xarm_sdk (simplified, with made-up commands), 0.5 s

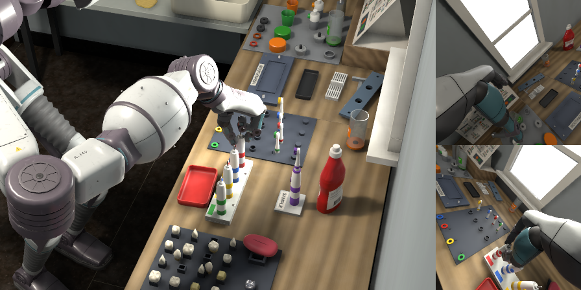R 609 144 106, -1 0 -100, 70 72 -1, 5, tips 22 39 153, 26 72 155, 9 55 78. L 513 652 318, 0 0 -100, -100 0 0, 119, tips 21 13 152, 30 -130 154, 6 -130 154. Camera 1278 -934 1269, -41 60 -68, 83 55 -2
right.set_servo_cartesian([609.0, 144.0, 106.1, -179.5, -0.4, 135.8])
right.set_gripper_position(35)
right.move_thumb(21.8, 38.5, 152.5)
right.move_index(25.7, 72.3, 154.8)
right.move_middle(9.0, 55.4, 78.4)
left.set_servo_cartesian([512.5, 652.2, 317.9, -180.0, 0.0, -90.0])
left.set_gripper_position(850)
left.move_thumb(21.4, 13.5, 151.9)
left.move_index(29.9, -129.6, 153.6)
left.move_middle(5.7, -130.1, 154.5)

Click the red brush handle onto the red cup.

right.set_servo_cartesian([609.8, 144.0, 106.1, -179.5, -0.4, 135.8])
right.set_gripper_position(0)
right.move_thumb(23.4, 56.5, 146.9)
right.move_index(27.9, 53.4, 147.9)
right.move_middle(9.0, 54.6, 78.9)
left.set_servo_cartesian([513.1, 652.5, 317.7, -180.0, 0.0, -90.0])
